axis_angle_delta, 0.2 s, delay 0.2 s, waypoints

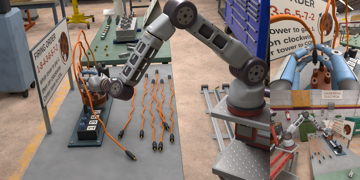R 717 -612 191, -14 -99 -2, -99 14 0, 3, tips 18 -10 147, 18 9 148, -18 12 146, -18 -13 146. Base. Camera 1684 408 773, -72 -54 -43, -57 82 -8

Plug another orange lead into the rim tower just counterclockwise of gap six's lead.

position: 0.0 -0.4 -2.0; rotation: 0.23 0.32 0.92 0.3; gripper: 0.0; thumb: 0.0 2.7 -1.5; index: 0.0 -3.8 -2.6; middle: 0.0 -3.5 -2.1; ring: 0.0 3.4 -2.0
base: 0.0 0.0 0.0
